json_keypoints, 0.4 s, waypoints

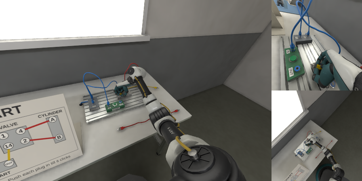R 574 -359 39, -16 28 -95, 88 47 0, 2, tips 17 34 105, 20 58 107, 6 43 72, -10 40 64, -22 39 58. Base. Head -41 36. Camera 113 -62 565, 55 -53 -65, -65 -76 7
{"arm": {"points": [592.8, -393.0, 152.4, 564.2, -364.2, 39.0, 583.8, -353.6, 38.9], "thumb": [17.4, 33.5, 105.1], "index": [20.0, 58.1, 106.8], "middle": [6.4, 43.5, 72.1], "ring": [-9.8, 40.2, 64.0], "little": [-21.5, 39.3, 57.7]}, "base": [0.0, 0.0, 0.000], "head": [-0.715, 0.620]}

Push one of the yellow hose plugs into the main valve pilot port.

{"arm": {"points": [587.5, -386.7, 178.2, 566.4, -364.2, 61.8, 583.8, -354.4, 62.2], "thumb": [18.5, 42.3, 101.4], "index": [20.3, 49.2, 102.6], "middle": [6.4, 43.5, 68.3], "ring": [-9.8, 40.1, 59.7], "little": [-20.1, 39.8, 54.9]}, "base": [0.1, -0.1, 0.000]}
